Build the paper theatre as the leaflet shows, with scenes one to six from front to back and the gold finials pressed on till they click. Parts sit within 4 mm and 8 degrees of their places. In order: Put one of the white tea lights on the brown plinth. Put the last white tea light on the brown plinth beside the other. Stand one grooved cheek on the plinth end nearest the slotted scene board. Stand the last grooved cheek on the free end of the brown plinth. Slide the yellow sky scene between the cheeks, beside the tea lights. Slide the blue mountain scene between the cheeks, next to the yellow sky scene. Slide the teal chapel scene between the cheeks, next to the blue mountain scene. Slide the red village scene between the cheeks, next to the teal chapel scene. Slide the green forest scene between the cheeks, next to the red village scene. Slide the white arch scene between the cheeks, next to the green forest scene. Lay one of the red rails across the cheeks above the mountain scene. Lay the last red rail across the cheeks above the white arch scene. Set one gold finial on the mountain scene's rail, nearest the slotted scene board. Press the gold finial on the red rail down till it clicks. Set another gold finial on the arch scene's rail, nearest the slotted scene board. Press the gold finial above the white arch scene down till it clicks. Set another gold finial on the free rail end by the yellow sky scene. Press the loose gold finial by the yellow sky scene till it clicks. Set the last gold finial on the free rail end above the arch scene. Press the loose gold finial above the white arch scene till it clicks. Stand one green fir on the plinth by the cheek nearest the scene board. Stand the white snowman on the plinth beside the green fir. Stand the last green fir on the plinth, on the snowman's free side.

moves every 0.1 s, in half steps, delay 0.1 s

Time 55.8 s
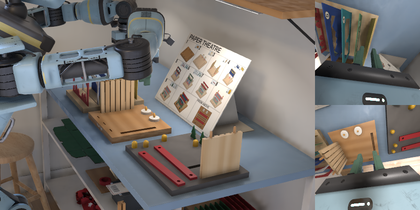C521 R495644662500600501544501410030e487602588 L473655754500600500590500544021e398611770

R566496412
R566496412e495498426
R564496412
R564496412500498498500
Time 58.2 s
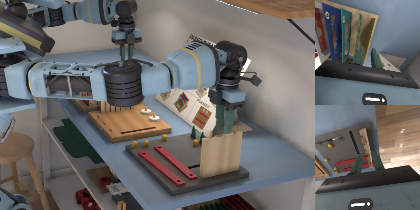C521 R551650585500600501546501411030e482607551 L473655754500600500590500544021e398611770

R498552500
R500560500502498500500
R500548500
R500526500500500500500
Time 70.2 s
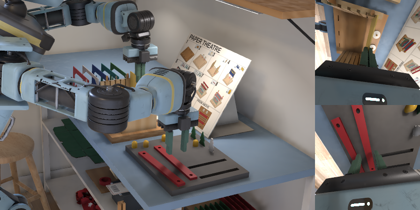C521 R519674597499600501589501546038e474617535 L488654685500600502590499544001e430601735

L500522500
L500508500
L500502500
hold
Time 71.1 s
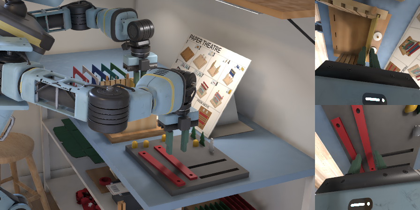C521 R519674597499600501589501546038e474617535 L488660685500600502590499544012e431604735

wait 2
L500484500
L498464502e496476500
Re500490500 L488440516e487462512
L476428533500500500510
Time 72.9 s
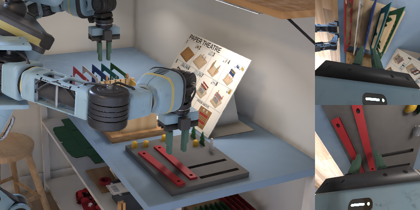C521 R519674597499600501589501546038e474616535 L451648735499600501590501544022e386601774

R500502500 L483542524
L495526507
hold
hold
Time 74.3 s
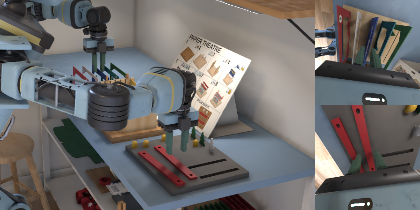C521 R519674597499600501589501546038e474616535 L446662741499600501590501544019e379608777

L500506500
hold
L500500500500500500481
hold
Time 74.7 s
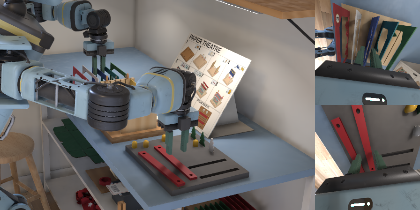C521 R519674597499600501589501546038e474616535 L446664741499600501590501544019e379609777

hold
hold
hold
hold
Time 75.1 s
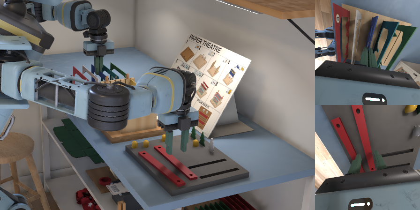C521 R519674597499600501589501546038e474616535 L446664741498600501590501544001e379609777

L500488500
L500474500
L502452498e504476498
L503432496e506466497
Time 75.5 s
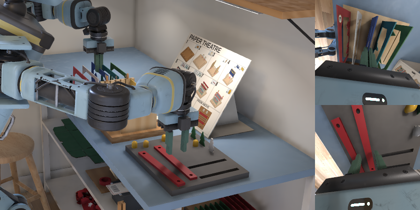C521 R519674597499600501589501546038e474616535 L446660741498600501590501544001e379608777

L507412489
L512402480
L520402467
L529412456
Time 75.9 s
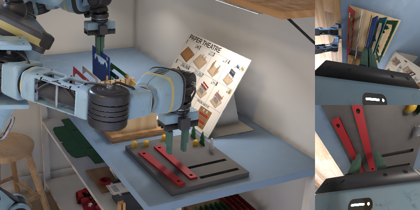C521 R519674597499600501589501546038e474616535 L448640738499600501590501544001e382600776

L538424443e560452465
L544436432e564452458
L551448423
L555462417500502500500
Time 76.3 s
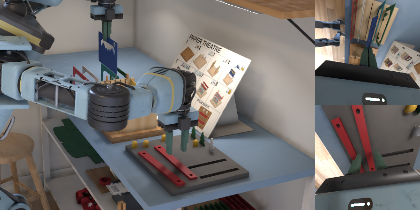C521 R519674597499600500589501546038e474616535 L457624725499600501590501544001e394590768

L556474413
L558484413e567478436
L558492413e564480430
L558498413e562486426
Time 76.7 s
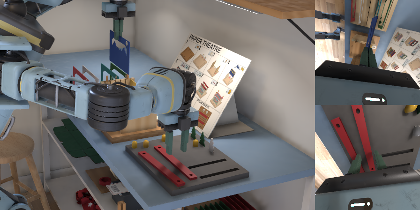C521 R519674597499600500589501546038e474616535 L469619706498600501590501543001e411584755

L558504413500500498500
L556512415
L544528432
L529540456
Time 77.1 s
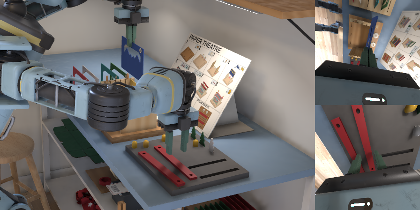C521 R519674597499600500589501546038e474616535 L481621687499600501590501543001e424583738

L514534480
L503522496
L500510500
hold
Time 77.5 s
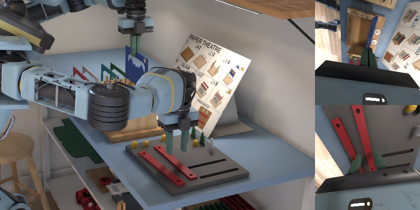C521 R519674598499600501589501546038e474616535 L484627683499600501590500543001e428586733

hold
L500508502
L498514502500498500500e498500504
L498518500
L500520500
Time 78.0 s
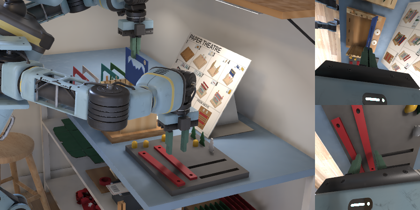C521 R519674597499600501589501546038e474616535 L484629683499600501590500544001e428587733

L500536502
L500548500
L500558500
L500564500
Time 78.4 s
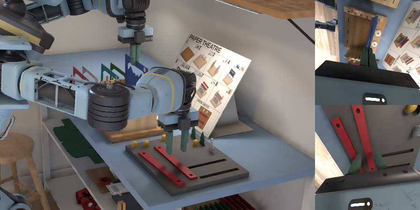C521 R519674597499600501589501546038e474616535 L484637683499600501590500544001e428591735

L500566500e505528505
Re500506500 L500564500e505524505
L500560500
L500556500
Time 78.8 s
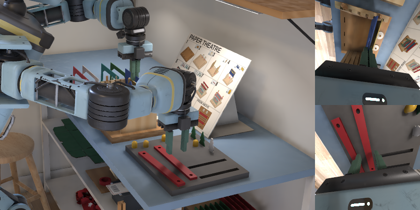C521 R519674597499600501589500546038e474616535 L484651683499600501590500544001e429597736

L500536500
L500522500
hold
hold
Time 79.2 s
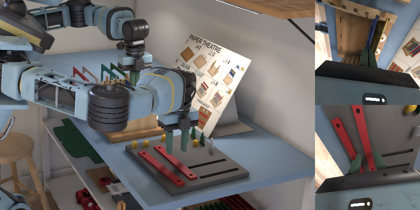C521 R519674597499600501589501546038e474617535 L484660683499600501590500544001e429602737

L500502500500500500511
hold
hold
L500498500
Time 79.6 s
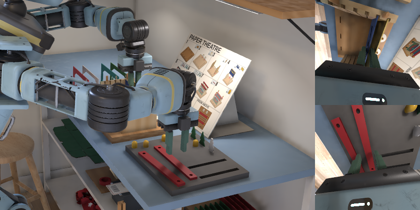C521 R519674597499600501589501546038e474617535 L484660683499600501590500544012e429602737

hold
hold
hold
L500484500
L498464502
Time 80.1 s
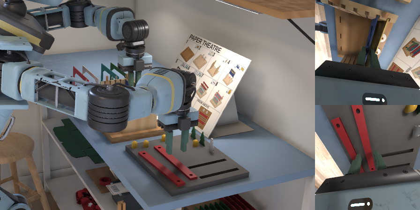C521 R519674597499600501589501546038e474617535 L484660683499600501590500544012e429602737

L492442517
L484430536500500500510e475458527
L471440562
L460464585
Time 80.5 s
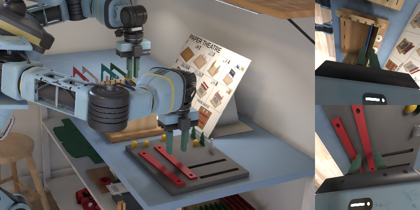C521 R519674597499600501589501546038e474617535 L482646688500600501590500544019e427596740

L455486596
L456496600500502502500e436502570
L455504598e433502564
L455506598
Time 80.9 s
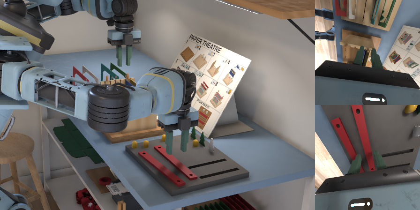C521 R519674597499600501589501546038e474617535 L472644709499600501590501543022e414595755

L453508598
L453510598
L455514596e425514545
L459522592e432514536
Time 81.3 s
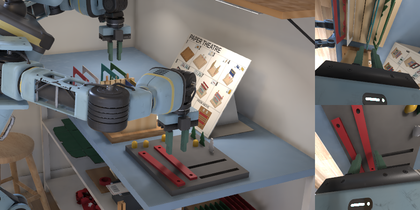C521 R519674597499600501589501546038e474617535 L462645731499600501590501543022e398598768

L466536572e443522529
L476546551e462524519
L489540525e481514510
L497524508
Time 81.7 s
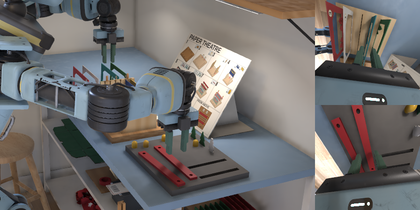C521 R519674597499600501589501546038e474617535 L455654745499600501590501543022e385602775

L500510500
hold
hold
hold
L502510500498500500497
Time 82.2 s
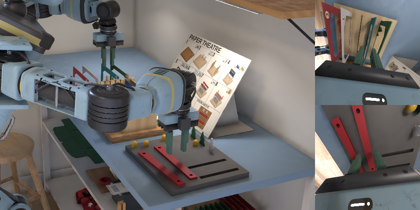C521 R519674597499600501589501546038e474617535 L455656745498600501590501543022e385603775

L502520500
L500532502
L500536502
L500528500
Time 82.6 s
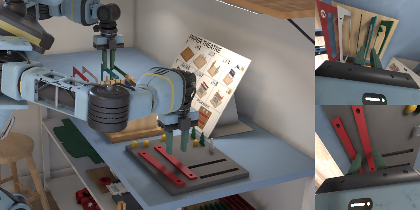C521 R519674597499600501589501546038e474617535 L455660745498600500590501543019e385605775

L500516500
hold
hold
L500500500500500500481
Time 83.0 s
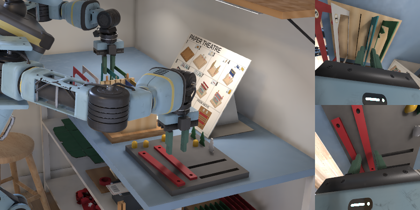C521 R519674597499600501589501546038e474617535 L455664745498600500590502543019e385607775

hold
hold
hold
hold
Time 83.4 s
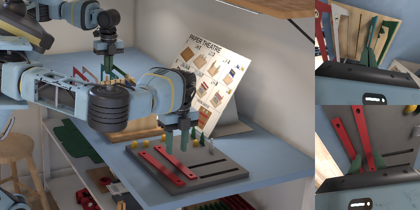C521 R519674597499600501589501546038e474617535 L455664745498600500590502543001e385607775

hold
L500490500
L500476500
L502454500
L502434498
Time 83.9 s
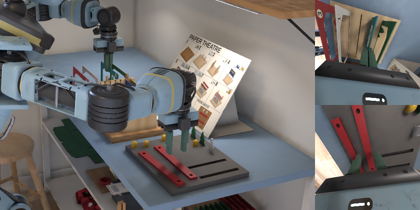C521 R519674597499600501589501546038e474617535 L455661745498600500590502543001e385606775

L503414490e509460491
L506404481
L511400471
L514406462
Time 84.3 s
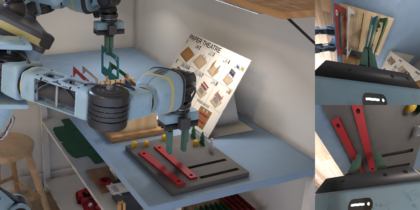C521 R519674597499600501589501546038e474617535 L456641743499600500590501543001e386599774

L520414449
L525422437e546454464
L527434426e549452458
L531446420e553460453
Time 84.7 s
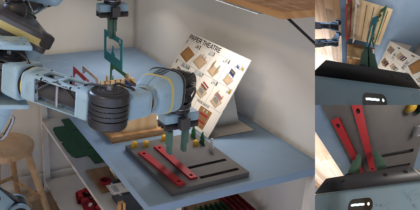C521 R519674597499600500589501546038e474617535 L461623731498600500590501543001e395589768

L532458414e556468449
L535468407e558470443
L535476405502500498500
L537484405
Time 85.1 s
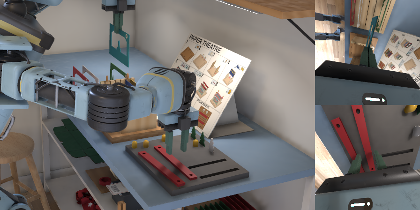C521 R519674598499600500589501546038e474617535 L468614711498600501590501543001e407581756

L537492403
L537502405e550488430
L534522409e545496434
L529542420e542512445
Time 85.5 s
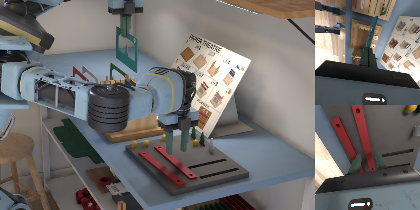C521 R519674597499600500589501546038e474617535 L476614690499600501590500543001e419578741

L520558449e531526470
L512560478e515526494
L503548494
L500526498
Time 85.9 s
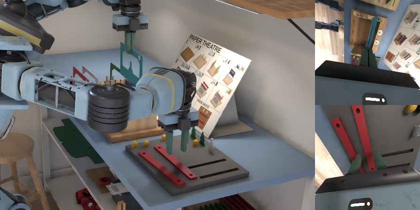C521 R519674597499600501589501546038e474617535 L480626681499600501590500543001e426582734

L498510500
hold
hold
L500506500
L500514500500498500500
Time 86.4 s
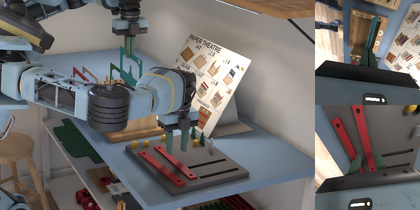C521 R519674597499600501589501546038e474617535 L479628681499600501590500543001e426584735

L500518500
L500522500
L500534500
L500548502
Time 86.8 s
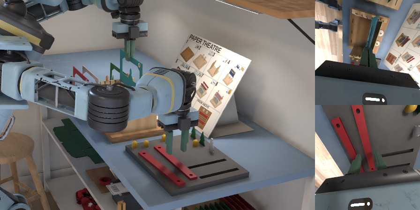C521 R519674597499600501589501546038e474617535 L479631680499600501590500544001e426586735

L500560502
L500564500e503524508
L500564500
L500564500
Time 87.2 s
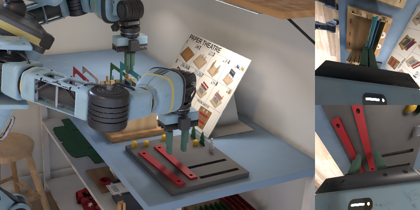C521 R519674597499600501589501546038e474617535 L479644681499600501590500544001e427591737

L500562500
L500554500
L500538500
L500522500
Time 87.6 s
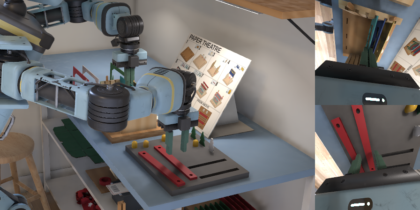C521 R519674597499600501589501546038e474617535 L479657681499600501590500544001e428598738

hold
L500502500
hold
hold
L502500500500500500511
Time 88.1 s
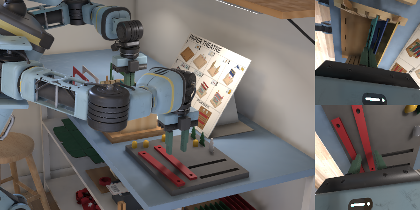C521 R519674597499600501589501546038e474617535 L479660681500600501590500544001e428600738

hold
L500500498
hold
L500500500
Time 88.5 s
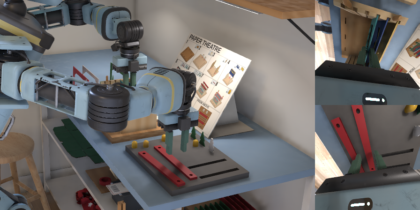C521 R519674597499600501589501546038e474617535 L479660681500600501590500544012e429600738

hold
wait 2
L500486500
Re500502500 L498468502e496478500
L491444509e487466510
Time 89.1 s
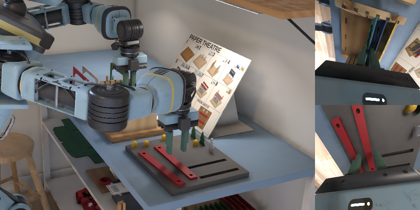C521 R519674597499600501589501546038e474617535 L479658681500600501590500544012e428600738

L478432521500500500510e477462523
L457440541e463470545
L441460559e447480565
L432480569e438490572
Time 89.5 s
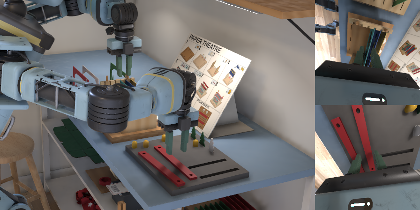C521 R519674597499600501589500546038e474617535 L473645687500600501590499544022e423592743

L428494571500500502500e434498570
L428500571e426504571
L428504573e423508566
L428506573e422512558
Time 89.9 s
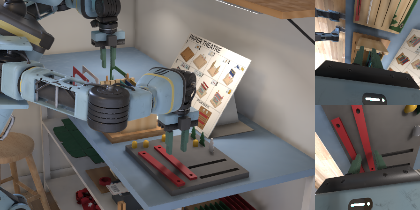C521 R519674597499600501589501546038e474617535 L457644703500600501590500544022e409591759

L430506571498502502500e416514554
L430508571e411516549
L430508571500500502500
L430516571
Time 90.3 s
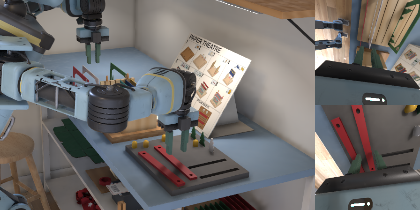C521 R519674597499600501589501546038e474617535 L442645719499600500590501543022e390594772

L433524566
L450536550
L467544530
L486538514
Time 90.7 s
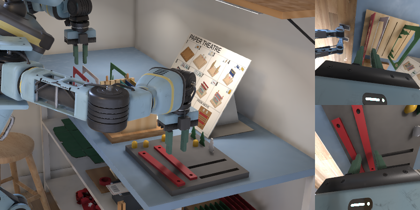C521 R519674598499600501589501546038e474617535 L429651731499600500590501543022e371601779

L497522504
L500510500
hold
hold
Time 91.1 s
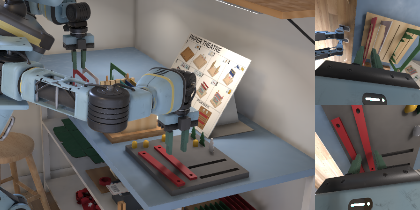C521 R519674597499600501589501546038e474617535 L428656732498600500590501543022e368604779

hold
L502508500500500500497
L502518500
L500528500e498502500
L500534500
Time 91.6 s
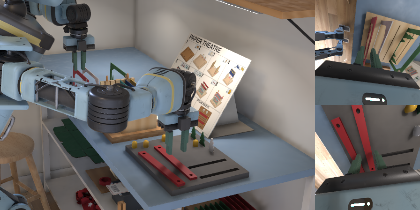C521 R519674597499600501589501546038e474617535 L428658732498600500590501543019e368604779

L500526500
L500516500
hold
L500502500
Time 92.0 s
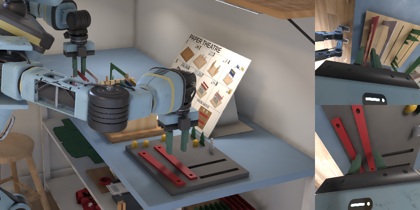C521 R519674597499600501589501546038e474617535 L428663732498600500590502543019e368605779

L500500500500500500481
hold
hold
hold
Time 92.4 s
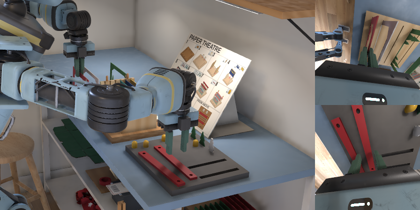C521 R519674597499600501589501546038e474617535 L428663732498600500590501543002e368605779

hold
hold
L500490500
L500474500
L502450498
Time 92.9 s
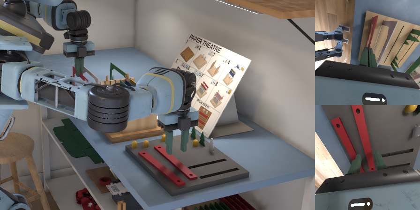C521 R519674597499600501589501546038e474617535 L428663732498600500590502543001e368605779

L503430496
L509412489
L516402482e529456489
L526402469e544448483
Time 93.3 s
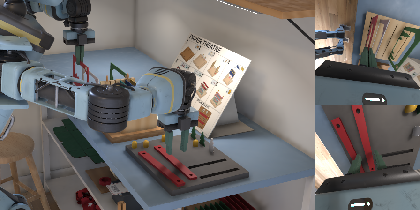C521 R519674597499600501589501546038e474617535 L429648731498600500590501543001e370600779

L535410458e557446475
L548424446e571448467
L557438437e580450458
L562452430
